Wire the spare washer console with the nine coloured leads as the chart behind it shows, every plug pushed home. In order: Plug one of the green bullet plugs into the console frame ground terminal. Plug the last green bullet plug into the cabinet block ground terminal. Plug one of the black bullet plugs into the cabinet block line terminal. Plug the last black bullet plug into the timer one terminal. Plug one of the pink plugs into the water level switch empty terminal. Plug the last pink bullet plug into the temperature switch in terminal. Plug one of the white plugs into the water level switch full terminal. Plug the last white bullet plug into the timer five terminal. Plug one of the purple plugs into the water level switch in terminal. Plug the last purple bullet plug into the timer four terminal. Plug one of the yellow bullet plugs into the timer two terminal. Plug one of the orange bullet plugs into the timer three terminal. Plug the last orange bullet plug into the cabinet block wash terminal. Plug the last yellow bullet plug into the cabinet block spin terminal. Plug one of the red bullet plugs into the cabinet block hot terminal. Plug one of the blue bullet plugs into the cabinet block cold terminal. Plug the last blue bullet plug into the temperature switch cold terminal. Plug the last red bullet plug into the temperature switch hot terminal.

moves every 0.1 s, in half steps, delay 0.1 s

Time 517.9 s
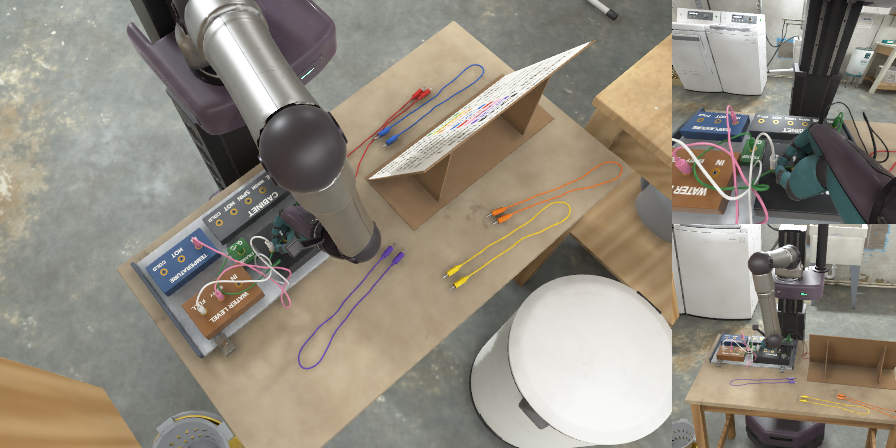C567 R456773357450584479457497590000t516539622i517557623m506544573r490540565l479539558e482646338

R497492500498500503500i499504501m500500501r500500501
R494484501497500505500t498494501
R494478501493500507500i499500500
R493474500493500507500t500499500
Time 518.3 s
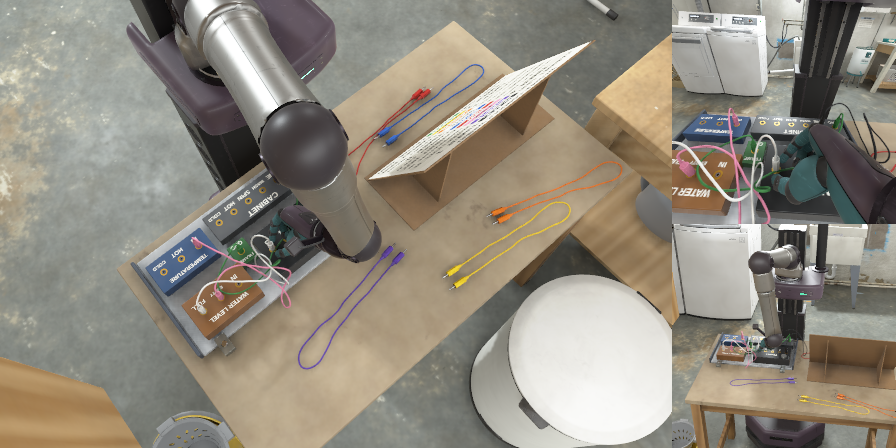C567 R456771356449583478457497590010t515529624i515564625m506544575r490540566l479539559e482645339

R493472500491500509500t500501500
R493474500491500509500
R494482501
hold
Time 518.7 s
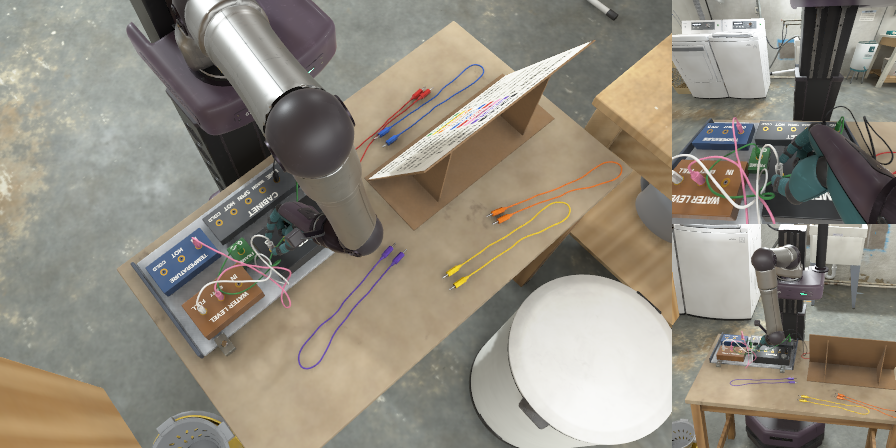C567 R455767356445580474457500590009t515529624i515564625m506544575r490540566l479539559e484642341

hold
Rt500505500i501495500
hold
Rt500505500i501494500
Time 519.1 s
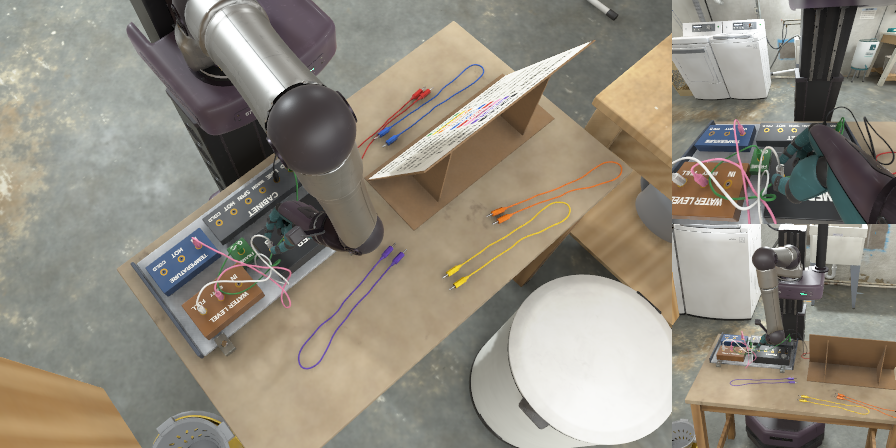C567 R454766356445579474457500590006t515532624i516561626m506544575r490540566l479539559e485641342

Rt500504500i500495500
Rt500504500i500494500
Rt500505500i500499500
Rt500503499i501495498m500500499
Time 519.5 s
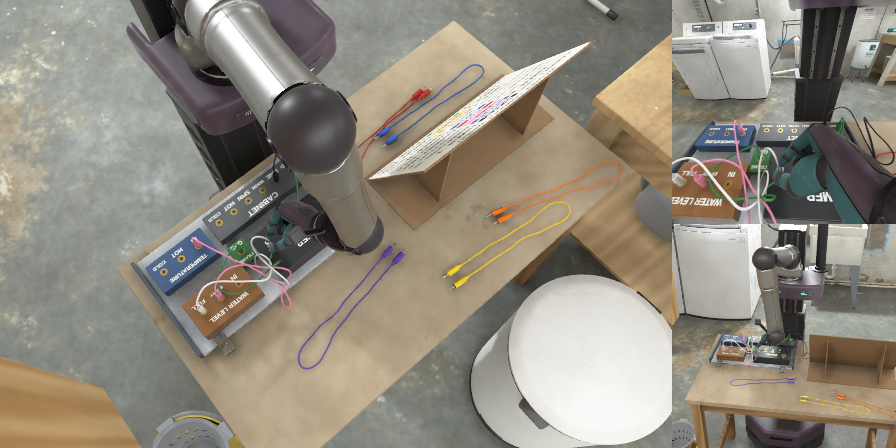C567 R454766356444579474457500591000t515536625i516557626m506544575r490540566l479539559e485641342

Rt501507497i502492496m500500497r500501498l500500498
Rt500506497r500500497
R499504502t500507498i501493498m500500497r500500497l501500497
R500506500i500493498m500500497r500500497
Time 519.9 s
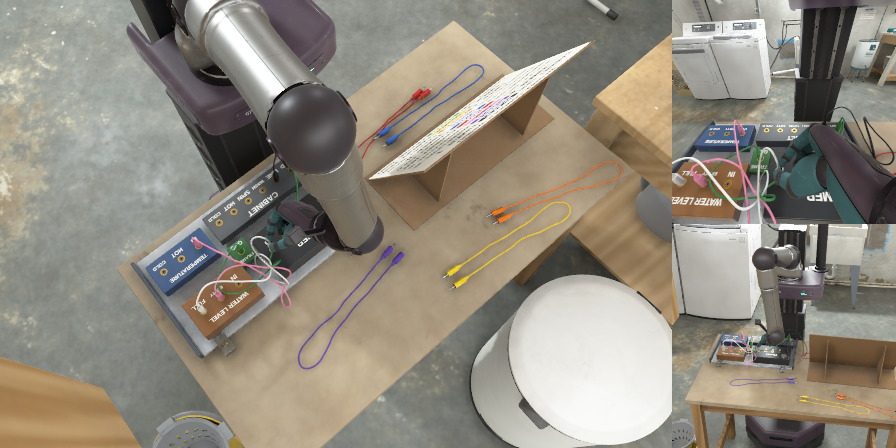C567 R454766356444579474457500591000t515537624i517555625m506544572r490540564l478539558e485641342

R500510500m500500497r500500497l501501498
R498514499i501493498m500500497l500501498
Rm500500497r500501498
hold
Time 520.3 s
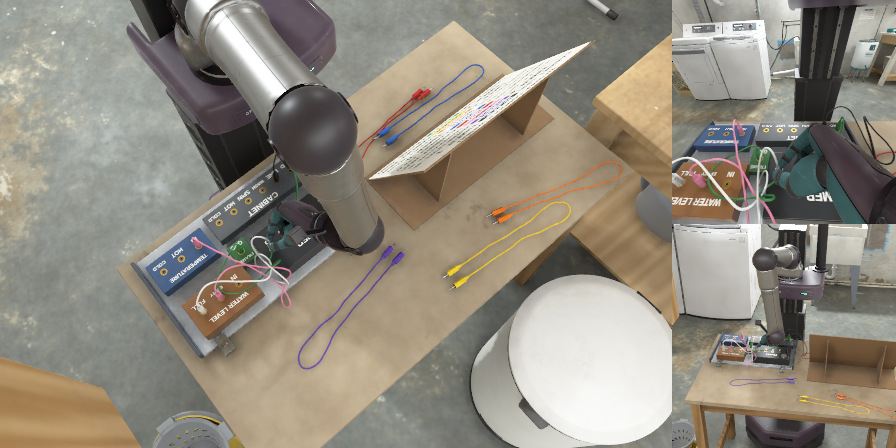C567 R454767356444579474458500591000t516537624i517554625m506544568r490540561l479540555e485642341

R500510497m500500499
hold
hold
R498512499
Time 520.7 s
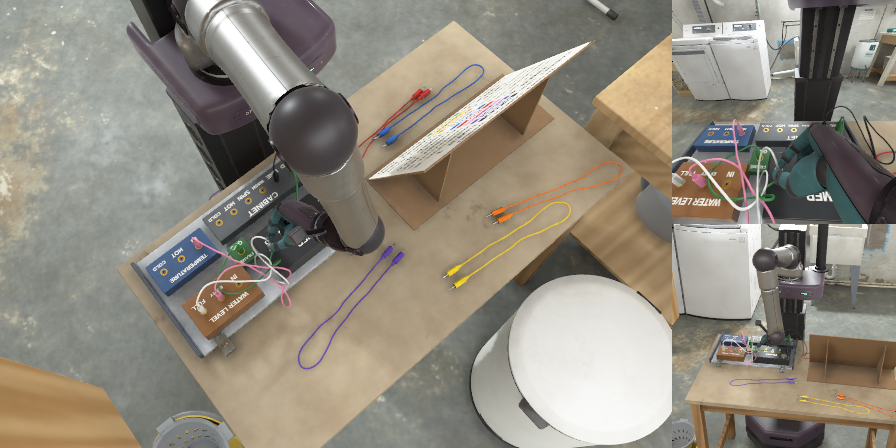C567 R455767356444578474458500591000t517537624i517554625m506544567r490541560l479540554e485642341

hold
R498514499
R498514499
hold
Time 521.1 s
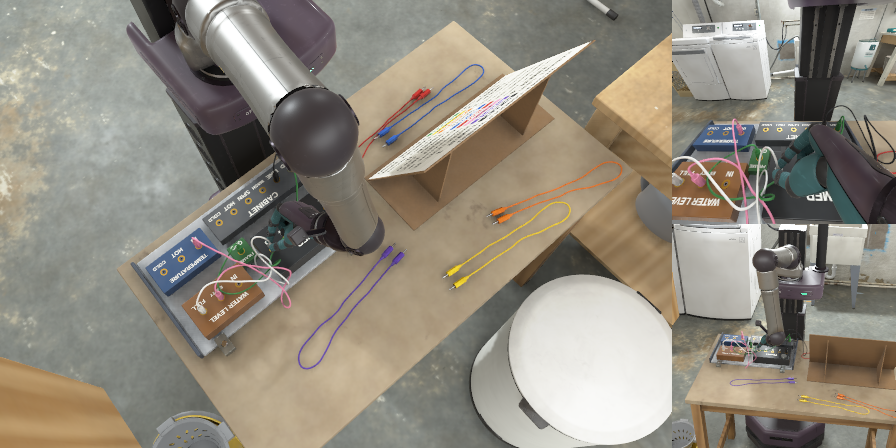C567 R455767356444579474458500591000t517537624i517554625m506544567r490541560l479540554e485642341

R498514499
hold
R498514499
R500512497
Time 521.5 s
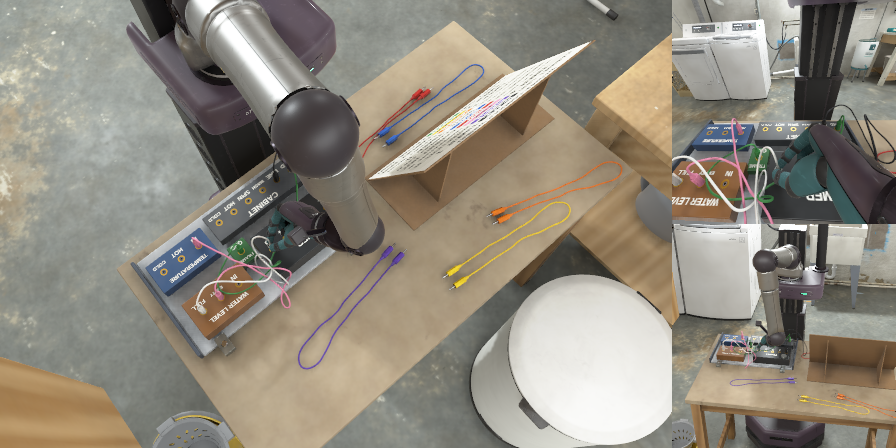C567 R455768357444578474458500591000t517537624i517554625m506544567r490541560l479540554e486643341

hold
hold
hold
R500514497
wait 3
R498506499
R498500499
R498498499t498504499i500498499m500500502r500500501l500500501
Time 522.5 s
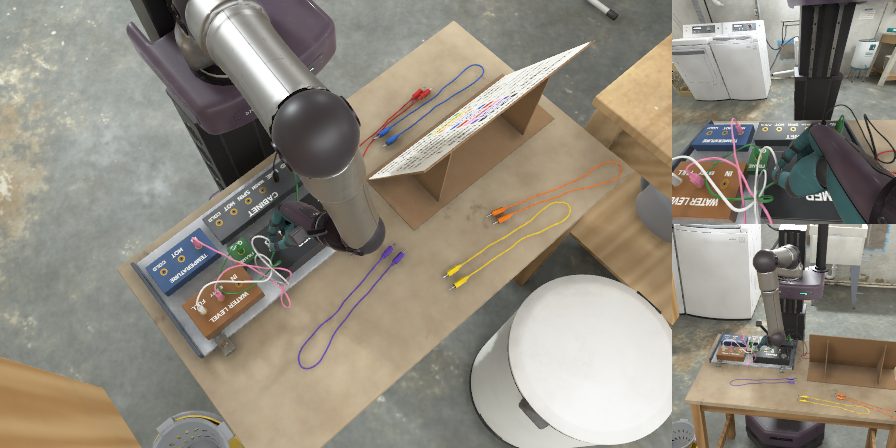C567 R455768357444578474458500591000t518537624i517554625m506544567r490541560l479540554e486643341

Rt498497500i499505500r500500504l501499503
Rt498492500i498510500m500498505r500499505l500499504
Rt498492500i498510500r500499505l500499504
Rt499494500i499508500m500499504r500500502l500500502
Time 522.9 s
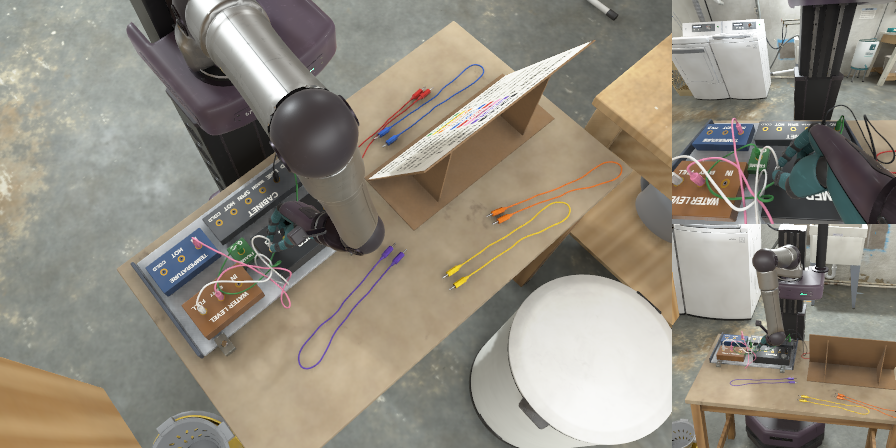C567 R455768356444579474457500591002t516534624i516558625m506544570r490540564l479539557e485642341

Rt500498500i500503500r500500501
Rm500501502
hold
hold
R505486503
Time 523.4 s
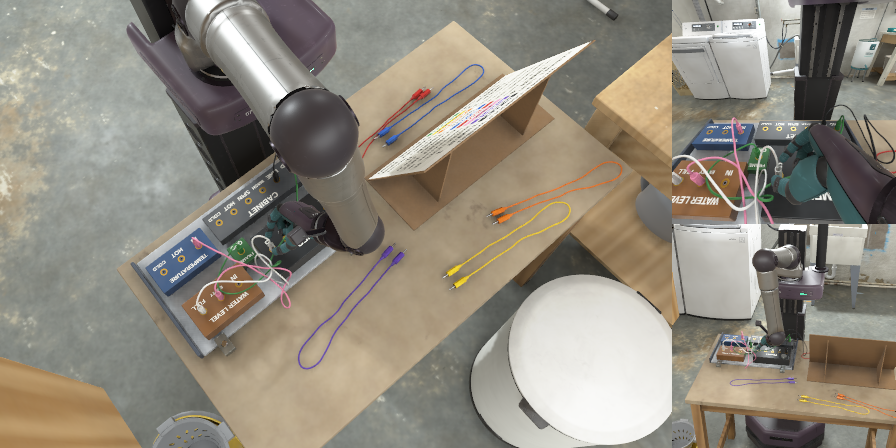C567 R455768356445579474457500591011t515529624i515565625m506543574r490540566l479539559e485642341

R513468506
R521444508
R525432503
R527438480491496499500
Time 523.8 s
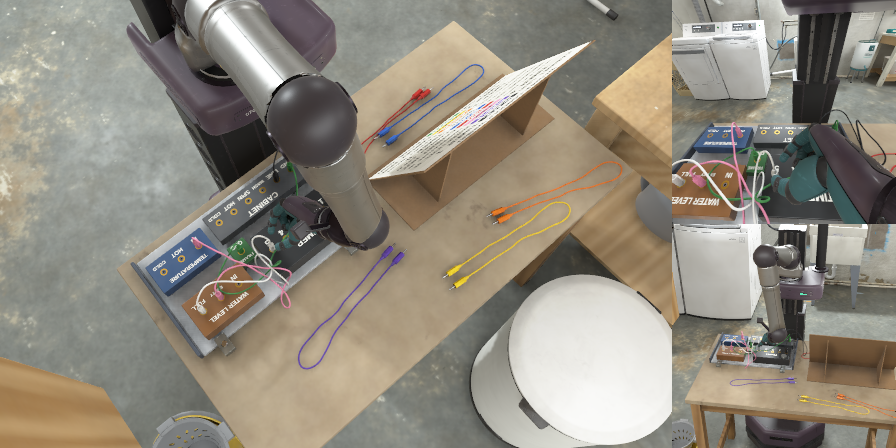C567 R457762357445579474457500590011t515529624i515565625m506543574r490540566l479539559e485638343

R526454452482492494500
R529474432470488491500
R532490420463486486500e522464535
R538498415459486481500
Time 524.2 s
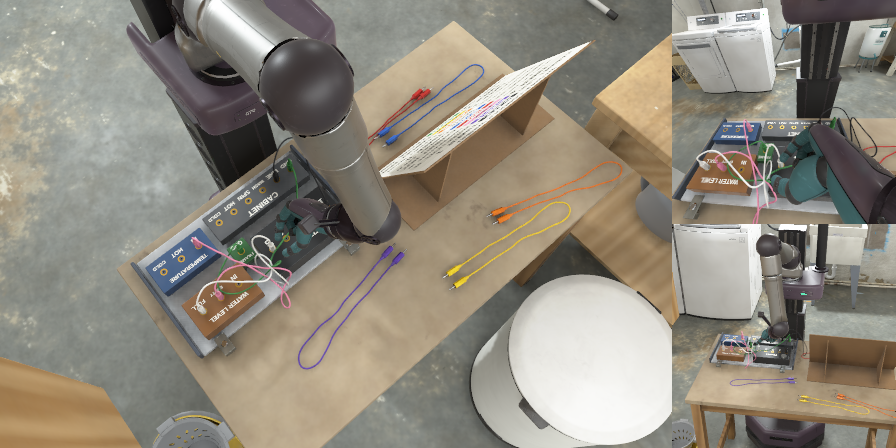C567 R462754349449577462454512588011t515529624i515565625m506543574r490540566l479539559e484629347

R546502410459484478500
R553502408461484475500
R559504410464486472500
R564504413464486467500
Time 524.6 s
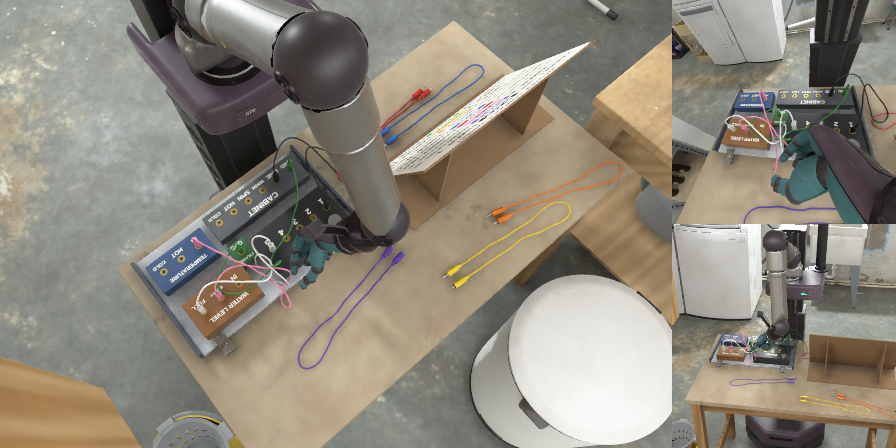C567 R471755333462572441449537578011t515529624i515565625m506543574r490540566l479539559e488625352

R569504416465488466500
R575504421469488464500
R580506425472486460500
R586506431476486458500
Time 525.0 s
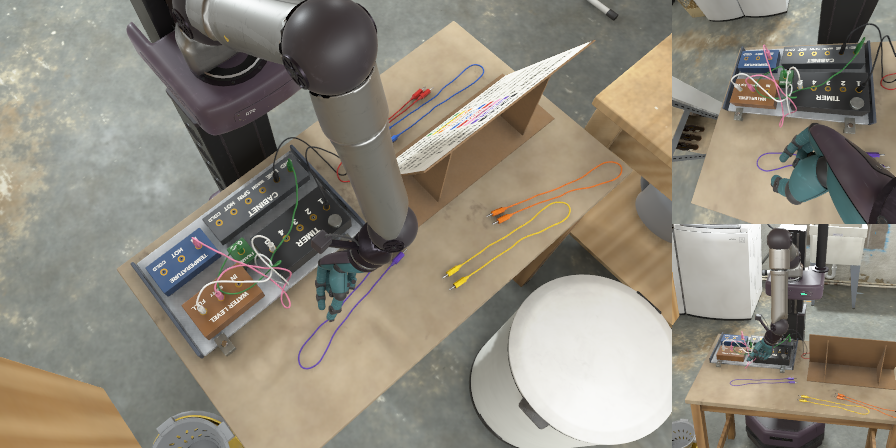C567 R484755318480564426454561565011t515529624i515565625m506543574r490540566l479539559e491623356

R588506438478486458500e523502519
R593504445482486456500e523504519
R595504452488484455500e526506518
R598504459491482454500e524508515
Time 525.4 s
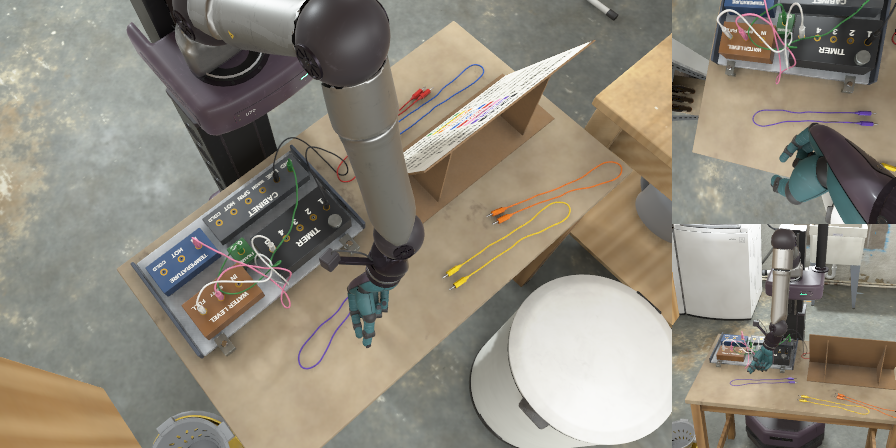C567 R500756307501557418467578553011t515529624i515565625m506543574r490540566l479539559e494623358

R599504467494482454500e528514515
R599506477498480454500e527516514
R600504487502478455500e521518508
R596504499508476457500e508516496
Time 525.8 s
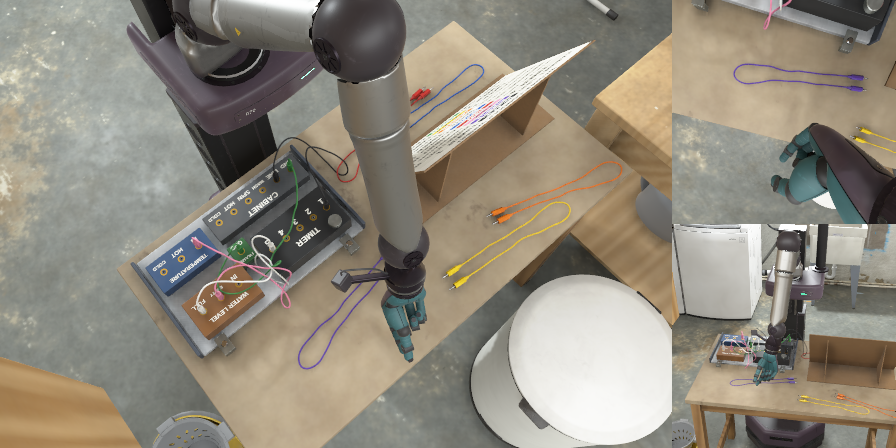C567 R518757301524551417484586548011t515529624i515565625m506543574r490540566l479539559e498625361

R594504505510474458500e489516477
R590504515516472460500e463516452
R583504525519472462500e445516439
R573502535523470467500e441516438
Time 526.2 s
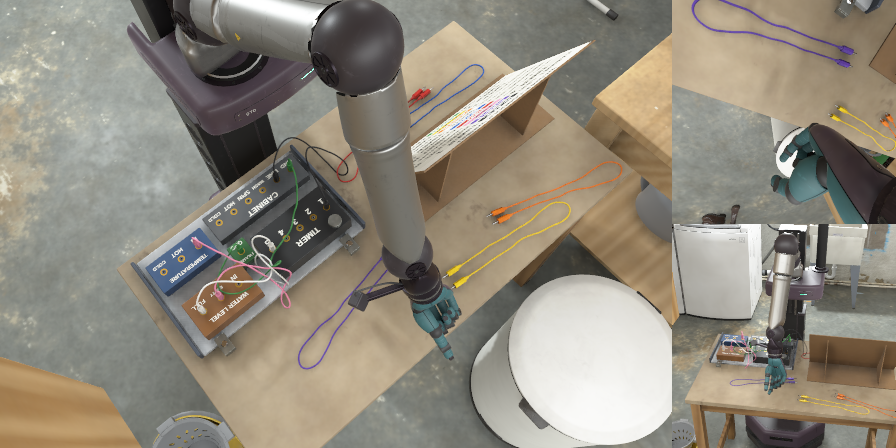C567 R535758303547548426496585553011t515529624i515565625m506543574r490540566l479539559e498627359

R565502543525468471500
R553502553529466476500
R542502559530466482500
R527504566531464488500
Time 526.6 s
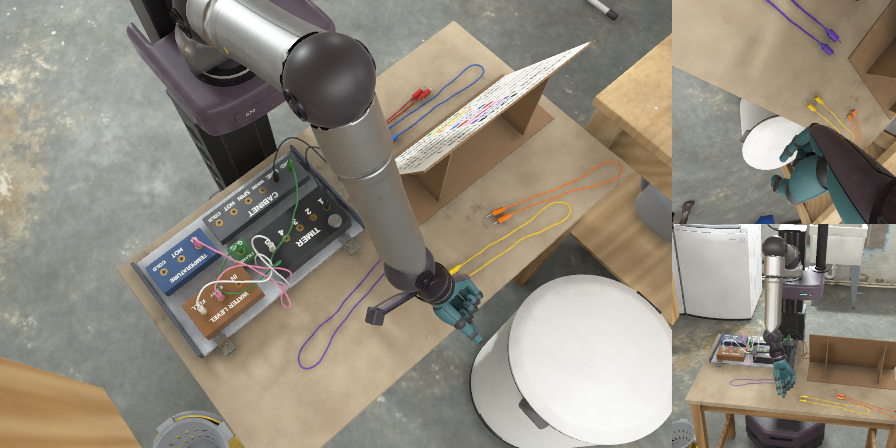C567 R547758311567548444499576565011t515529624i515565625m506543574r490540566l479539559e490630350

R517504569533464491500
R504502571534464497500
R492502570533464501500
R480500569533462506500
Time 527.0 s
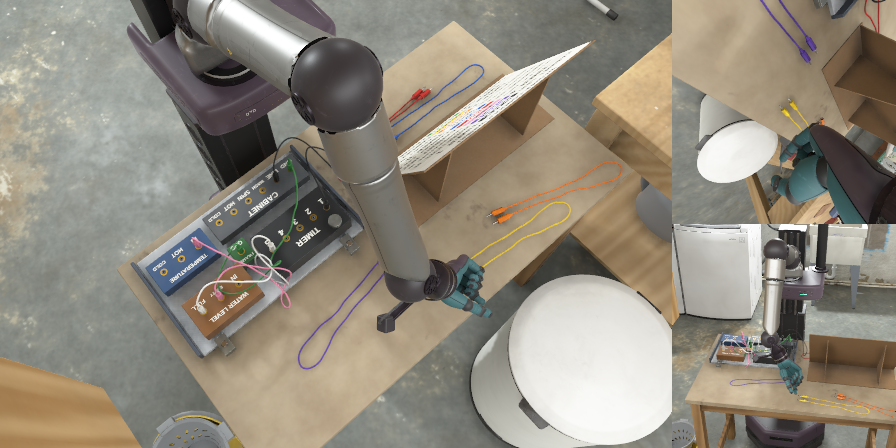C567 R551759323578554469487563576011t515529624i515565625m506543574r490540566l479539559e492632350

R470502567532462510500
R460500563531464515500
R453500560530466516500
R446500555528466520500
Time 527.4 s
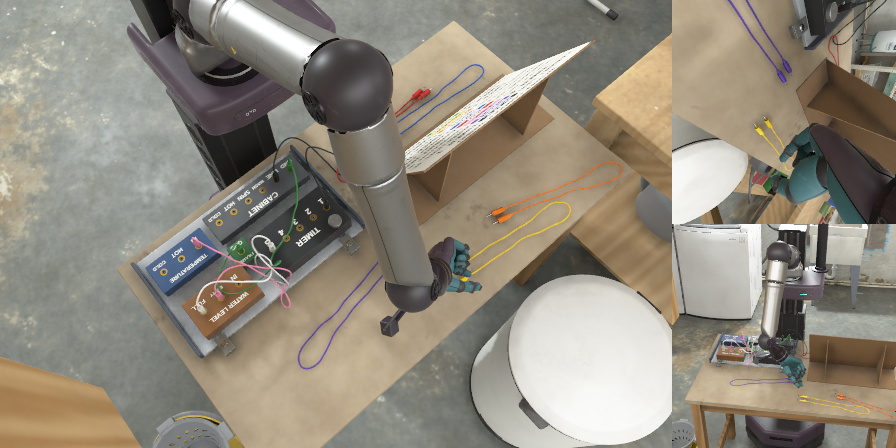C567 R546760335578562496467547582011t515529624i515565625m506543574r490540566l479539559e495634351

R438500549527466521500
R434500544526466526500
R431500539525468527500
R430502534522468531500
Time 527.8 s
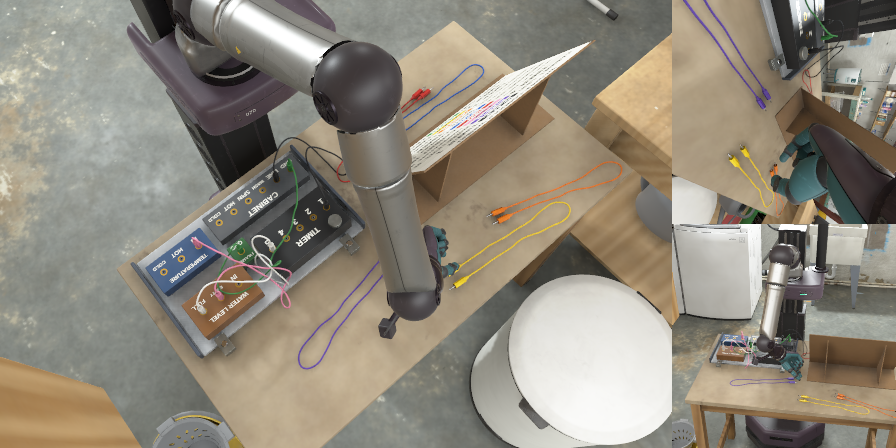C567 R536760345568570521446529579011t515529624i515565625m506543574r490540566l479539559e498637352

R432504527521468532500
R438506522518470533500
R443510518517472532500
R448528515511482523500
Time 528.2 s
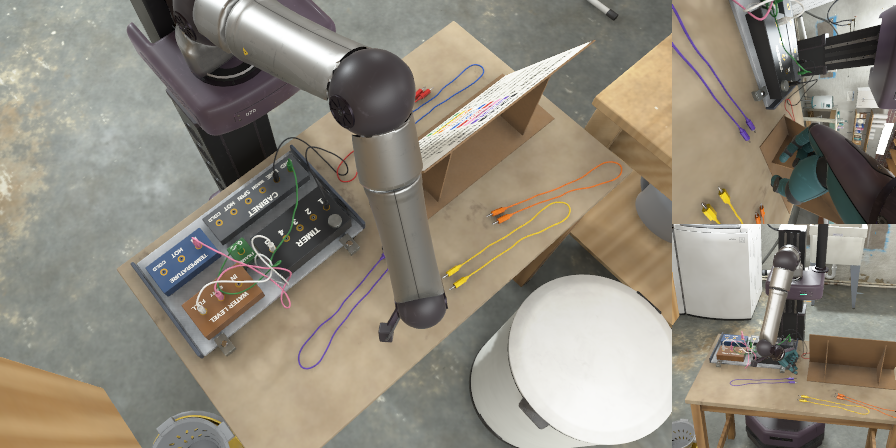C567 R524761350549577541429508570011t515529624i515565625m506543574r490540566l479539559e502642354

R455546512506490512500
R467552508
R482548504
R493530503
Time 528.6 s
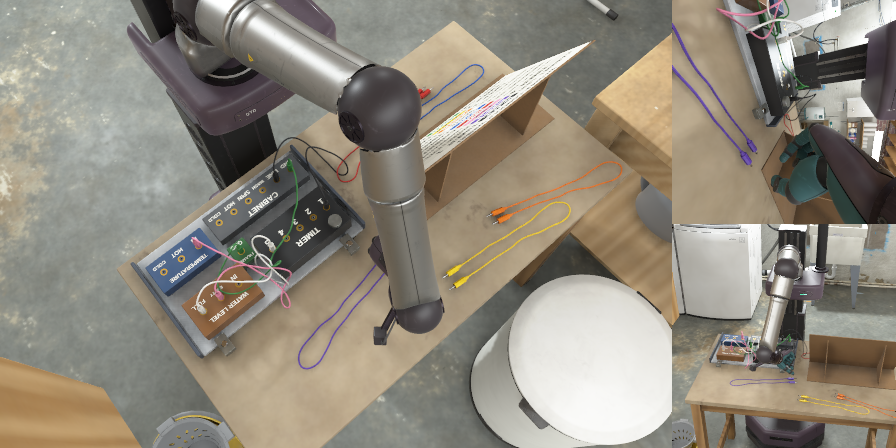C567 R517769352540579546425500566011t515529624i515565625m506543574r490540566l479539559e504649353

hold
R497504500
hold
hold
hold
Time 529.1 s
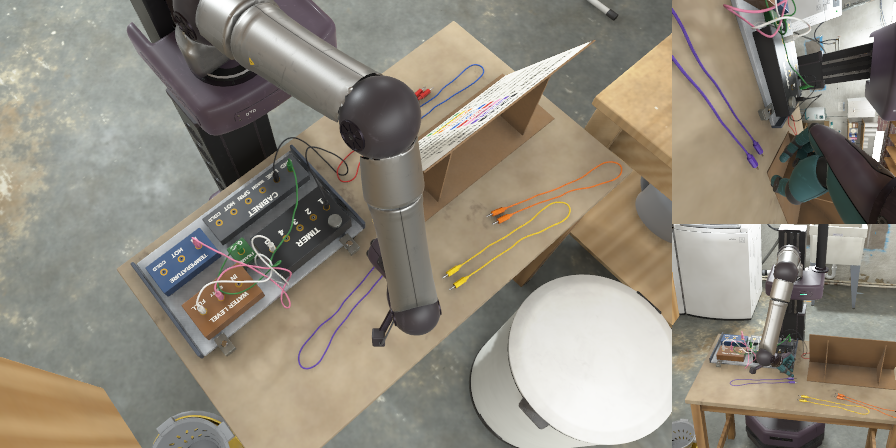C567 R517772352540579546425500566011t515529624i515565625m506543574r490540566l479539559e504652352

R497512500509502494500
R497524500518502488500
R496532499527504482500
R495534497530504482500
R495536497531504480500
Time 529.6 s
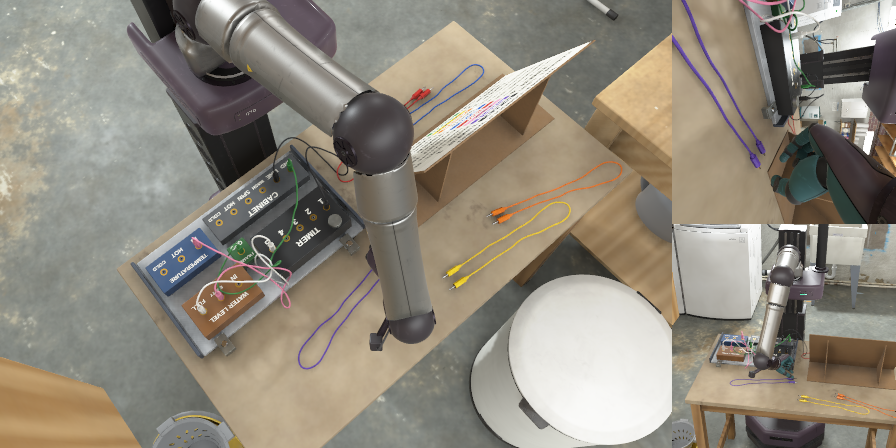C567 R517774352545573552425498566011t515529624i515565625m506543574r490540566l479539559e501658348

R496538499528504481500
R496542499519504487500
R497542500
R499538502
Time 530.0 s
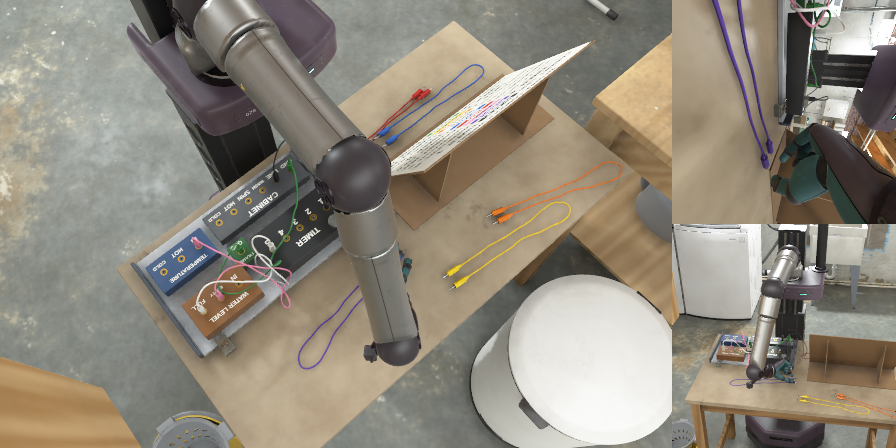C567 R516780352552558562426494567011t515529624i515565625m506543574r490540566l479539559e495672343

R499530502
R495520504
R494510505
R494510505
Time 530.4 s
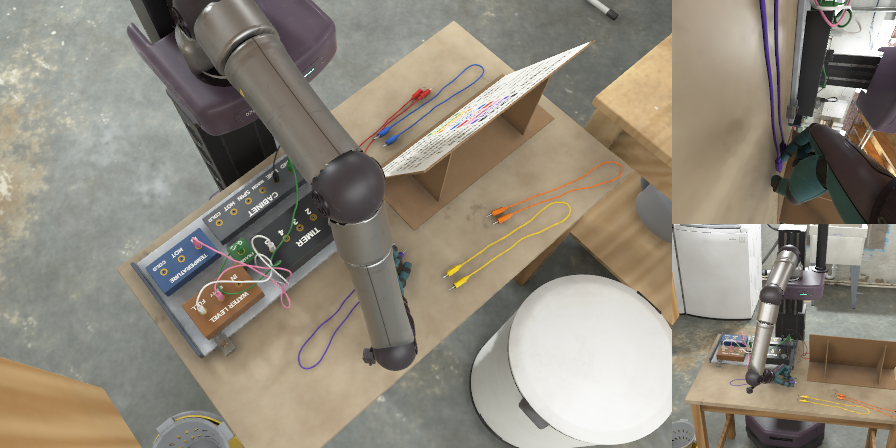C567 R517786352553557563427494568010t515529624i515565625m506543574r490540566l479539559e494679342

R494512505
R494514505t501506500i500497501
hold
Rt502506500i500497501
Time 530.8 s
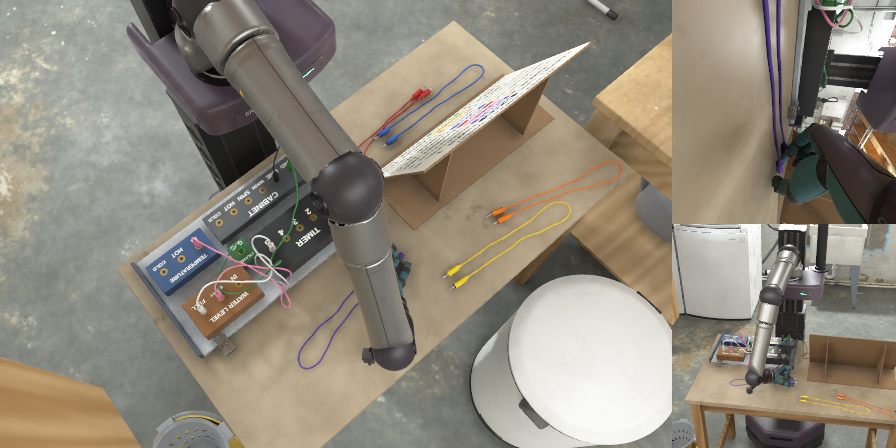C567 R516786352553557563427494568009t513529624i515562625m506543574r490540566l479539559e493680342

Rt503506500i501496500
Rt503506500i501495500
Rt502501500
Rt503505498i501495498m500500499
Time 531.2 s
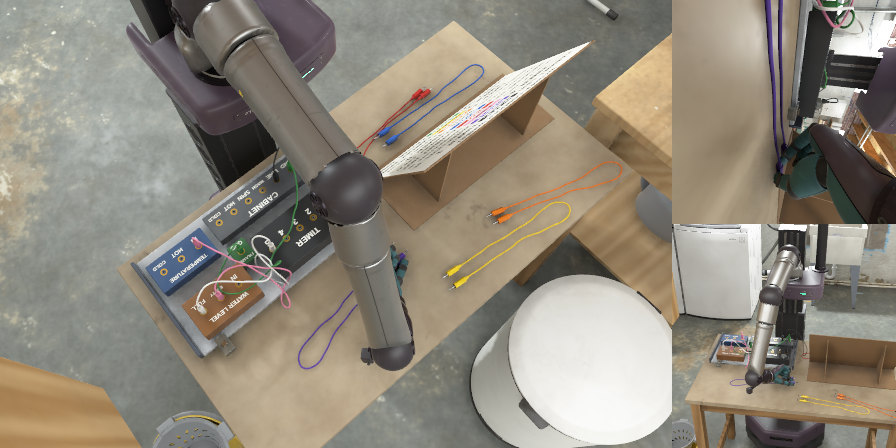C567 R516786352553556563427494568002t513534625i516558626m506543574r490540566l479539559e493680342

Rt503509497i502492497m500500497r500500497l500500498
Rt503510497i502491497l501500497
Rm500500497r500500497
Rm500500497r500500497l501501498
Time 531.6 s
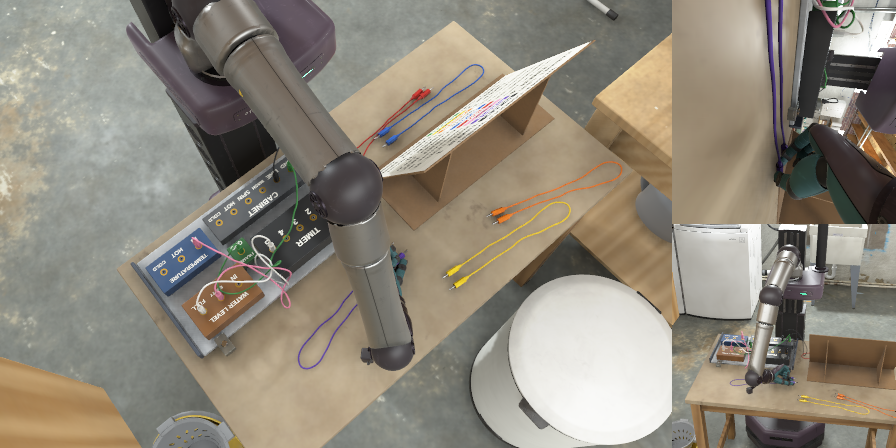C567 R516786353553556563427494568000t513536624i516558626m506543572r490540564l479539557e493680342

Rm500500497r500500497l500500498
hold
Rm500500497r500500497l500500498
hold
R499506502m500500497r500501497l500501498
R499502502t502507498i501493498r500501499
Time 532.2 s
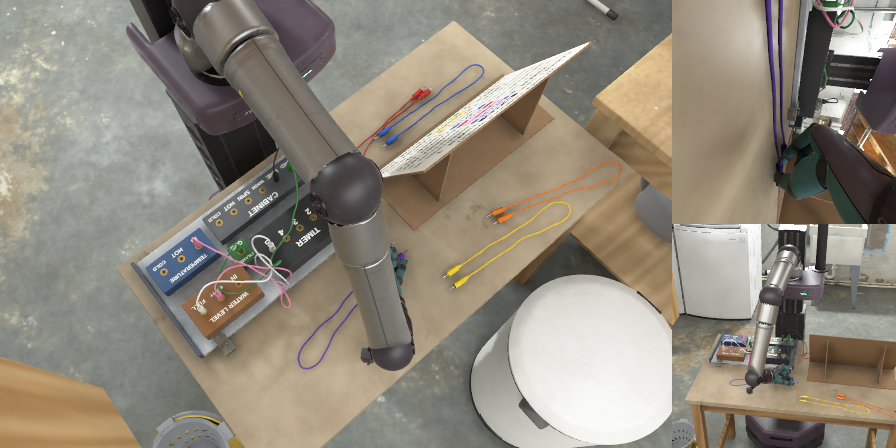C567 R516786352553556563427493568000t513536624i516558626m507544567r491540559l479540554e493680342

Rt500502499i500498499m500500501r500500501l501500500
Rt500499500i500501500l500499501
Rt500497500i500503500
Rt500495500i499505500
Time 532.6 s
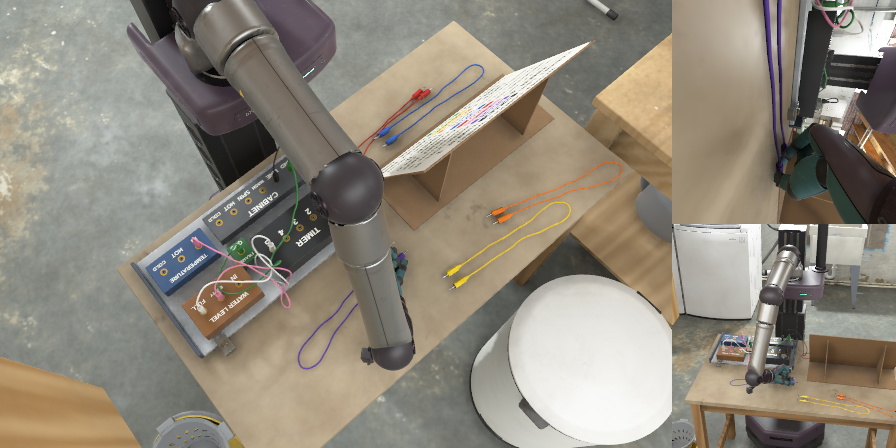C567 R516786352553557563427494568002t513535624i516559626m507544567r491540559l479540553e493679342

Rt501494500i499507500m500500502r500500502l500500503
R496500502t502494500i499508500m500499504r500500504
R496500502t503495500i499508500l500500503
Ri500504500m500499503r499501503l500500503
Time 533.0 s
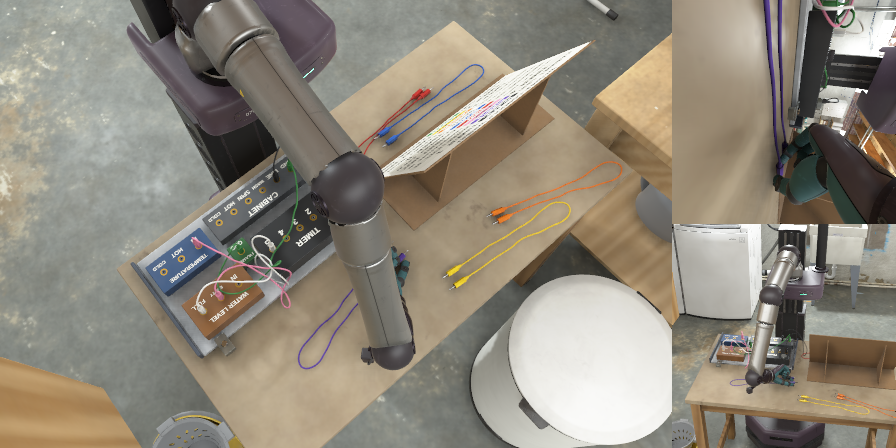C567 R516787353553557563427494568009t512530624i515564625m507544569r491540561l478539556e493679342

Rt504496501i500499500m500500502r499500502l500500502
Rt504497501i500497500m500500502r500500502l500500502
Rt505497501r500500502l501500501
R500500500500500500500t505498501m499501502
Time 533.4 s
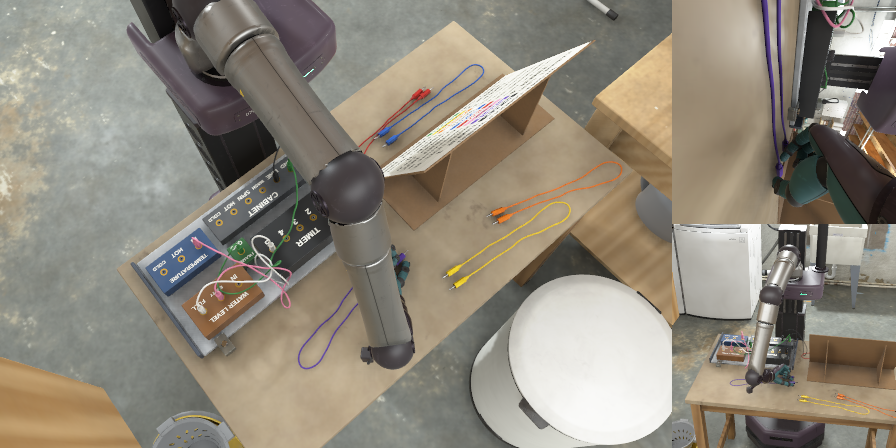C567 R516786353553557562427494568012t513528624i515566625m507543573r490540565l478539559e493679342

Rt506498501
hold
Rt506498501
R497498500
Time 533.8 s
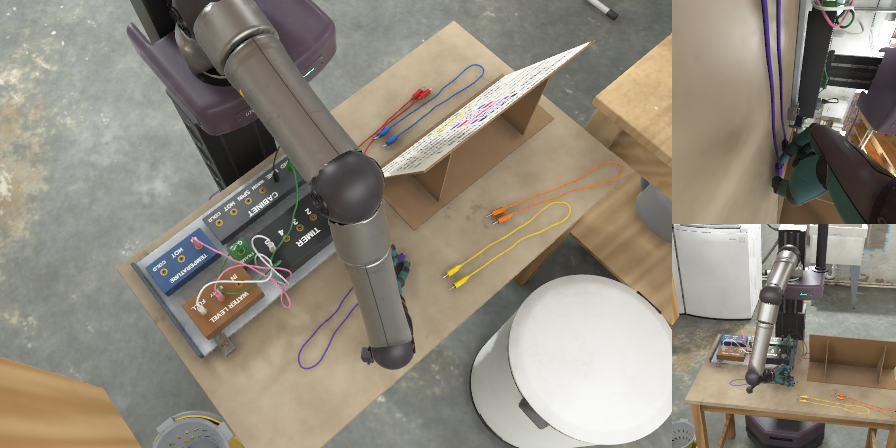C567 R516786353553557563427494568011t514528624i515565625m506543574r490540566l479539559e493679342

R499488502t506498501
R499488502t506498501
R499494502
R497504500
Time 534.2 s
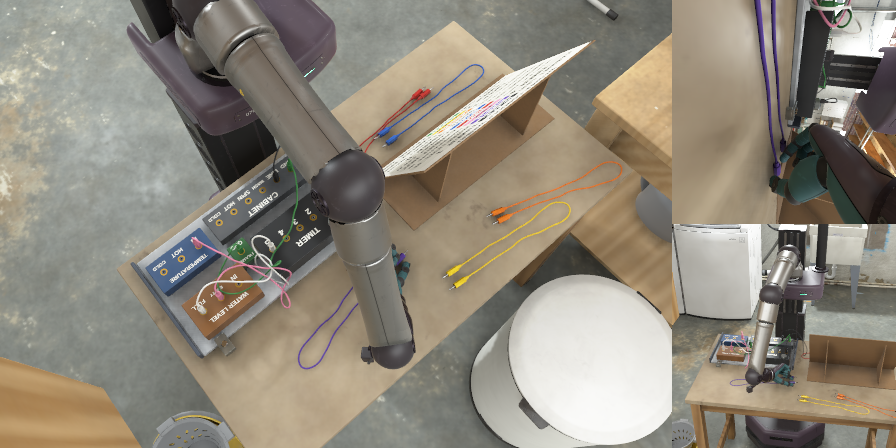C567 R516785353553557562427494568013t518527625i515565625m506544574r490540566l479539559e494677342

R497510500t501500500
R497514500t500501500
R498516503
R499514504
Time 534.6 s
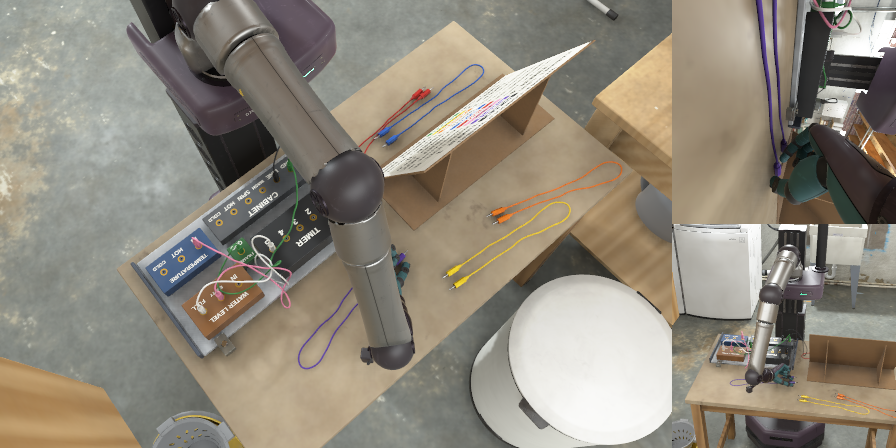C567 R516786352554557562427495568012t515527625i515565625m506544574r490540566l479539559e493678342

Rt503506500i500496500
Rt504506500
Rt504507500i501495500
Rt504508500i501494500
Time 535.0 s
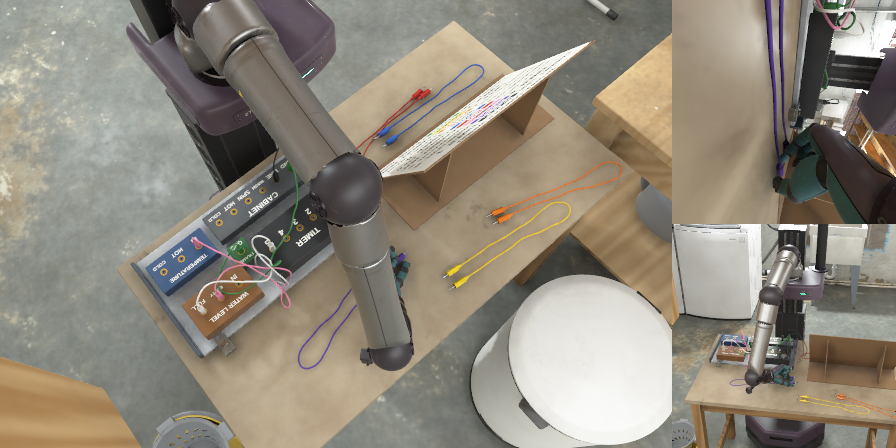C567 R515787352554557562427494568010t512529625i515565626m506544574r490540566l479539559e493679342

Rt503507500i501494500
Rt503508499i501493499
Rt503508499i501491499
Ri501491499
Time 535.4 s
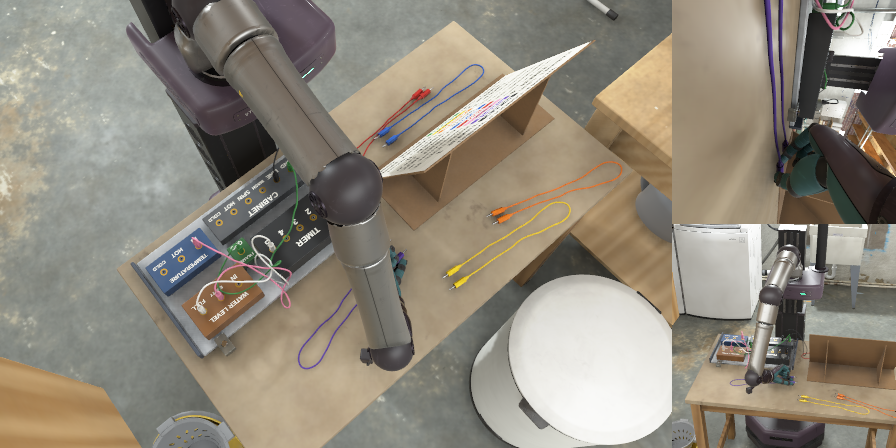C567 R515786352553557563427494568002t512536625i515563626m506544574r490540566l479539559e493680342

Rt502503499i501494498
R502510504t503507497i502490496m500500498r500500499l500500499
Rt503509497i502488496m500500497r500500497l500500497
hold
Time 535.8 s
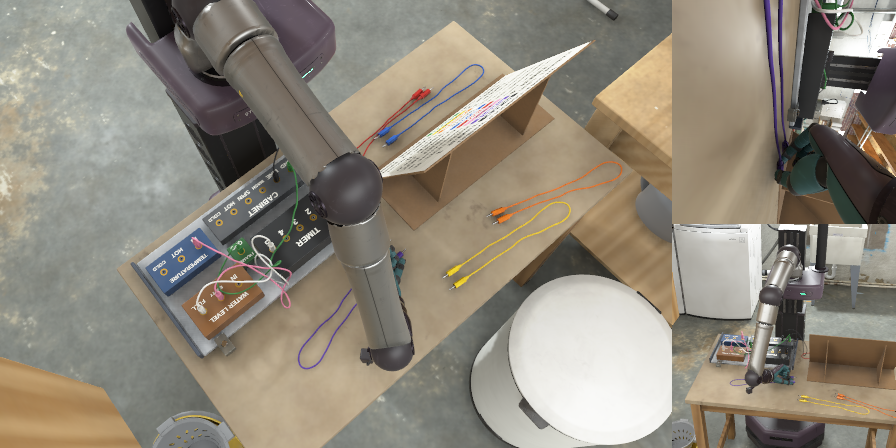C567 R515786352553557563427493568000t513539624i515562626m506544574r490540566l479539559e493680342

Rm500500497r500500497
Rt502507498m500500497r500500497l501501498
hold
Rm500500497r500500497l501501498
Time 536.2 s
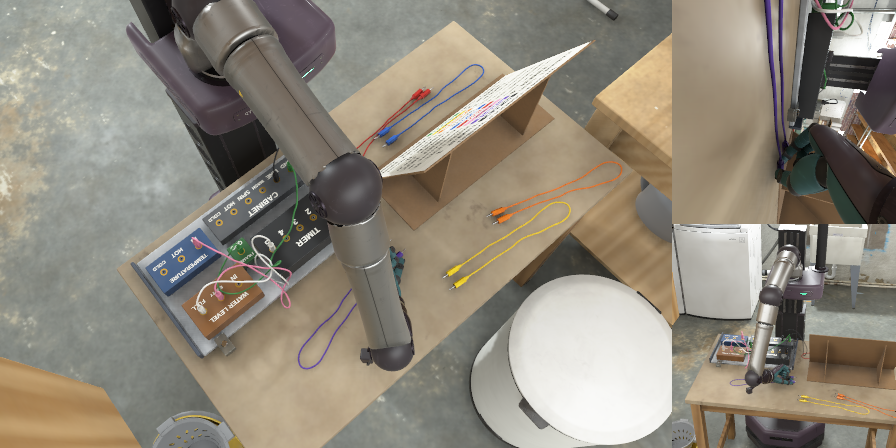C567 R515786352553556563427493568000t513540624i515562626m506544571r490540562l479540556e493680342

Rm500500497l500500498
Rt503511496i503483494r500501497l500500498
Rt503514495i503481493m500500497l500500498
R500498503i504480493r500501498
R499476502m500500497l500501498
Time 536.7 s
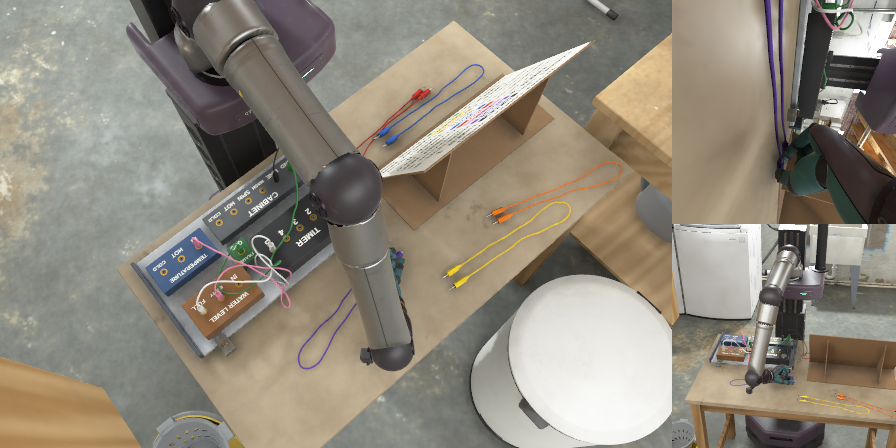C567 R515786352553556563427493568000t513540624i515562626m506545566r490541558l479541552e493680342

R499450502m500500497r499501499
R497424500
R496402499t502510496i500486495r500501499
R496386499t502506498i500491497r500501499
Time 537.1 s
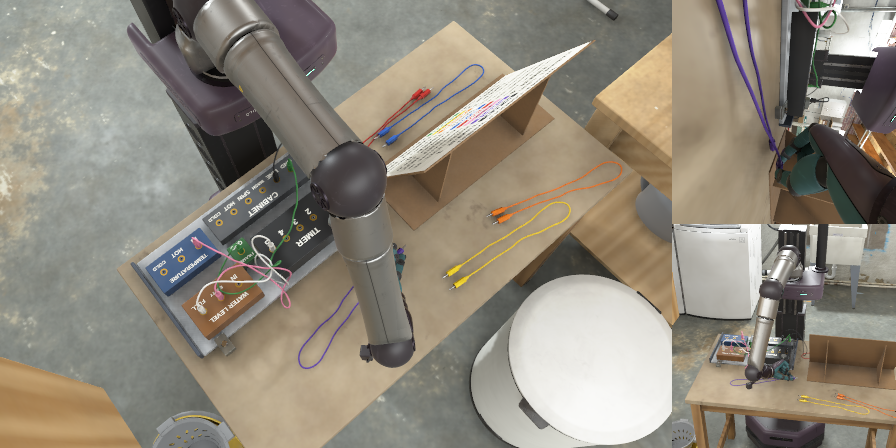C567 R515778352553557562427494568000t513539624i518560626m506545563r490542557l478542551e494672342

R491382499496500499500t502508498i500490497r500501500
R486390500489504495500t502511497i501489497e498378520
R478412499479508492500t502513496i501488496e490378525
R474440499469510488500t502514495i502486495e484388526
